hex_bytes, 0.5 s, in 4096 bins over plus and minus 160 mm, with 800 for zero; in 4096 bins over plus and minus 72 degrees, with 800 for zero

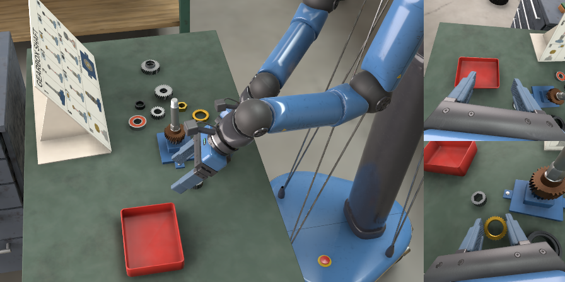R 35 1122 1021, -55 74 -38, -56 0 83, 47. L -45 967 828, -67 74 -3, -3 0 100, 74. Base. Camera 1155, 2 72 69, 100 -3 0

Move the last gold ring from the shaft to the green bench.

79D7FD87A8018027FA5AA800800800800800800367800800800
